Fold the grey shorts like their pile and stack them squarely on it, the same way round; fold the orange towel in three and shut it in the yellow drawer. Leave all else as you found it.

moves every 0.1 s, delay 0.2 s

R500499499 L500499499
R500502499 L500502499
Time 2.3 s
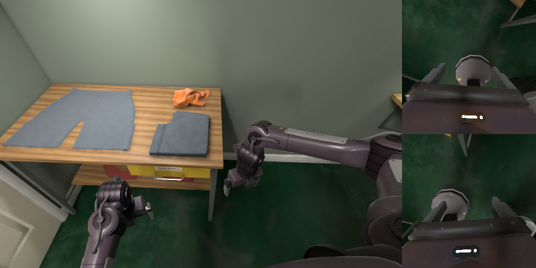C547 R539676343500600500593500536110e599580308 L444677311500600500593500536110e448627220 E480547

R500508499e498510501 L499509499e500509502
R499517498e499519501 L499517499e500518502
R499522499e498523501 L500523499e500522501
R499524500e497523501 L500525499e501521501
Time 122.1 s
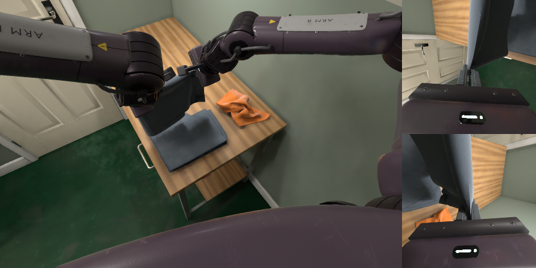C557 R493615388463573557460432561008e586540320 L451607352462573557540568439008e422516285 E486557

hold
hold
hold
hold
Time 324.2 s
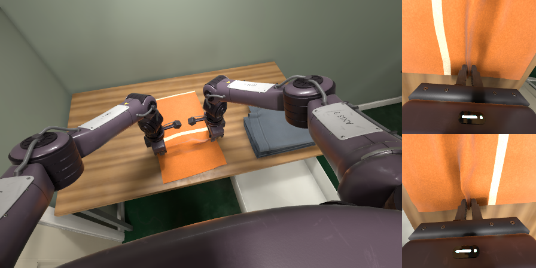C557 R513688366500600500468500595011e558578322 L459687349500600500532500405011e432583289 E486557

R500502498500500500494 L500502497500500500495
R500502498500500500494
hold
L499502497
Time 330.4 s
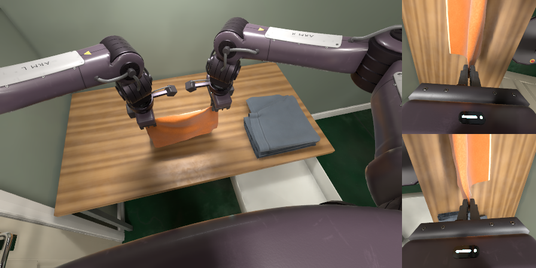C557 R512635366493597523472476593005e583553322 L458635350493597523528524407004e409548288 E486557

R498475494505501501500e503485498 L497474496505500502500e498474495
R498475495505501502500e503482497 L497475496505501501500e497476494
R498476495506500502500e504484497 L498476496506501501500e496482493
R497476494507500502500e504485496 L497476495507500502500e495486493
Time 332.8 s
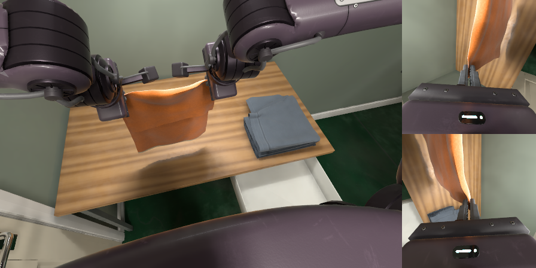C557 R506591352483578561480437575005e588517312 L452591337483578560521563425004e401510268 E486557

hold
hold
hold
hold
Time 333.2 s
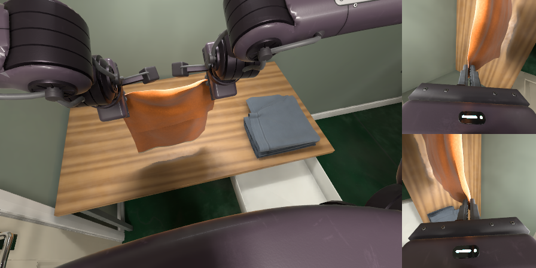C557 R506591352483578561480437575005e588517312 L452591337483578560521563425004e401510268 E486557

hold
hold
hold
hold
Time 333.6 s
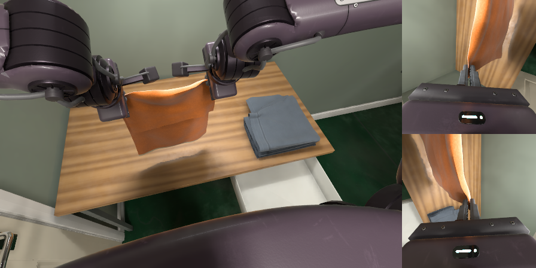C557 R506591352483578561480437575005e588517312 L452591337483578560521563425004e401510268 E486557

hold
hold
hold
hold
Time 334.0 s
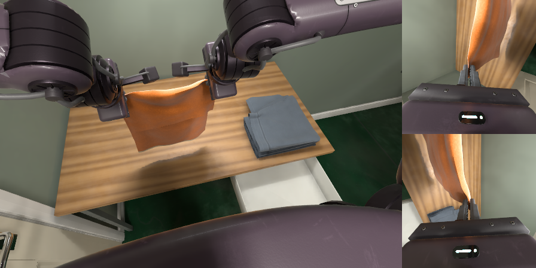C557 R506591352483578561480437575005e588517312 L452591337483578560521563425004e401510268 E486557

hold
hold
hold
hold
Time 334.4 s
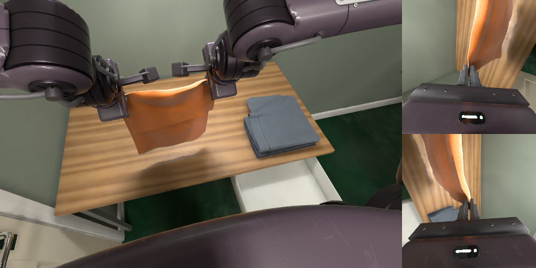C557 R506591352483578561480437575005e588517312 L452591337483578560521563425004e401510268 E486557

hold
hold
hold
hold
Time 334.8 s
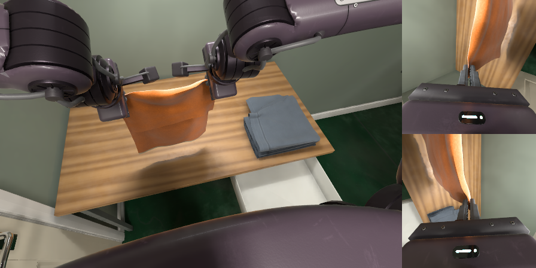C557 R506591352483578561480437575005e588517312 L452591337483578560521563425004e401510268 E486557

hold
hold
hold
hold
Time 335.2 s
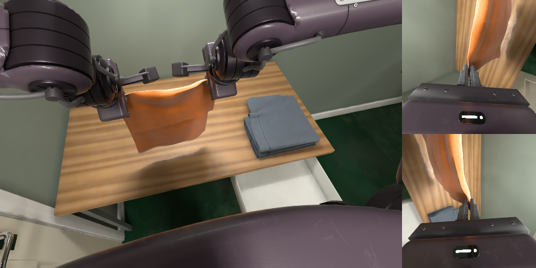C557 R506591352483578561480437575005e588517312 L452591337483578560521563425004e401510268 E486557

hold
hold
hold
B496499500
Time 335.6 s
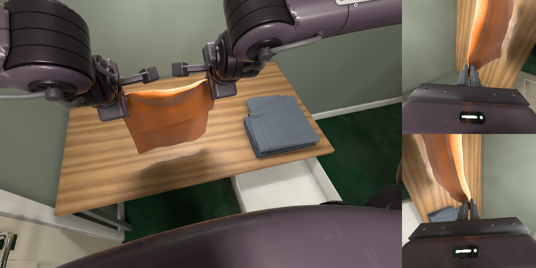C557 R506591352483578561480437575005e588517312 L452591337483578560521563425004e401510268 E486557

B484496500
B470491500
B458487500
B450485501
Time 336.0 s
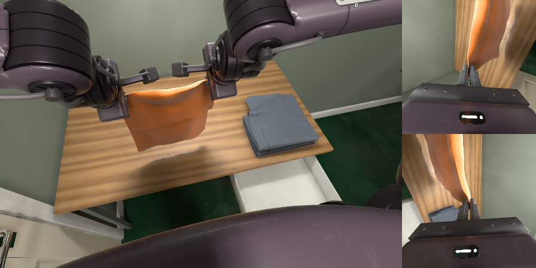C558 R507592351483578560480438575005e589516311 L452592336484579560521562424004e402510267 E486557

L504496494501500501500 B446485501
B448486500
B456487500
B467490500
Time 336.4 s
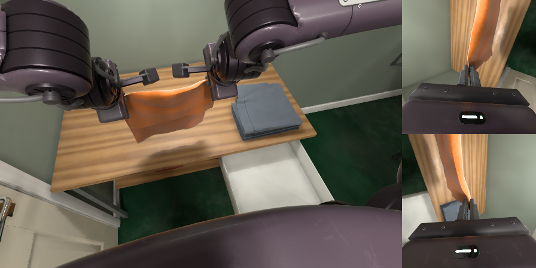C557 R506590352483577561480436575005e586517316 L452590337483577561521563425004e399509271 E486557

B481495500
B494497500
B498494500
B495486500
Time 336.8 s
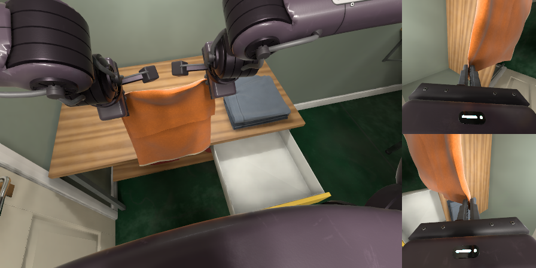C557 R506591354483577561480437575005e587517315 L451591338483578561521563425004e400510270 E486557

B491476500
B487467500
B483460500
B481455500
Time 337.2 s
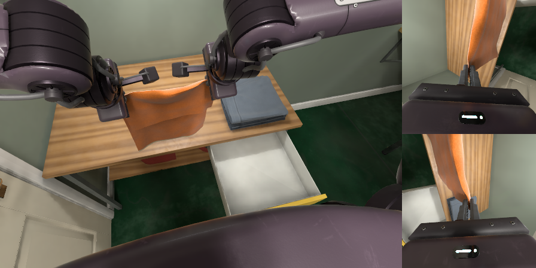C557 R507591352484578561479437575005e589517311 L453591336484578560521562425004e402510267 E486557

B479450500
B478446500
L498501501 B477443500
B477442499
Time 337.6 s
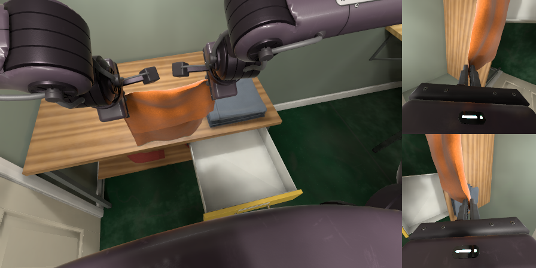C557 R506591352483578561480437575005e585517313 L452591337483578560521563425004e398510269 E486557

B477442499
B477443500
B477446500
B479450500
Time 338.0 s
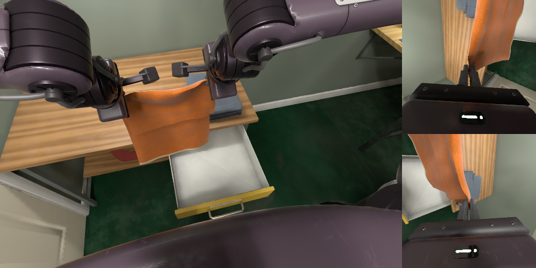C557 R506591352483578561480437575005e588517312 L452591337483578560521563425004e401510268 E486557

B482455499
B485462500
B487468500
B490476500
